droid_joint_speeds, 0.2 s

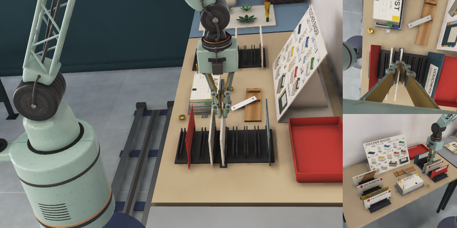R joints 83 23 126 0 31 -84, 98 -573 120, 0 0 -100, 0 -100 0, 5. Torso joints 12. Camera -1107 -678 942, 81 19 -56, 13 -98 -13

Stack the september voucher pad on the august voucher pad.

[-0.06, -0.18, -0.12, 0.00, 0.31, 0.07, 1.00, 0.000]
